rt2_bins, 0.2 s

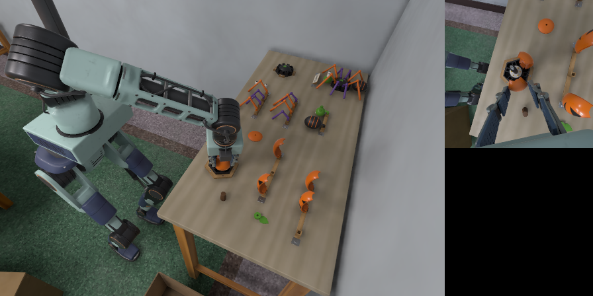R 510 101 901, -13 26 -96, 87 49 2, 48. Base. Camera 720 -367 1569, -27 59 -76, 90 43 1

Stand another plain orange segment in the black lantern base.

0 128 128 125 128 128 128 177 128 128 128
